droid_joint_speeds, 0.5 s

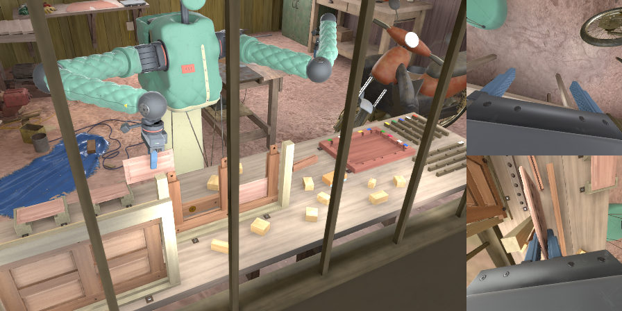R joints 110 59 -106 92 94 -95 -54, 818 -487 308, -1 -12 -99, -100 8 0, 13. L joints 87 15 79 124 86 101 41, 247 766 284, 0 0 -100, 0 100 0, 110. Torso joints 661. Base. Camera 1906 -812 1038, -73 43 -54, 51 86 0

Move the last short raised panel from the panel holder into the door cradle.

[0.04, -0.28, 0.07, 0.00, 0.12, -0.07, 0.26, 1.00, 0.00, 0.00, 0.00, 0.00, 0.00, 0.00, 0.00, 0.00, 0.000, 0.000, 0.000, 0.000]
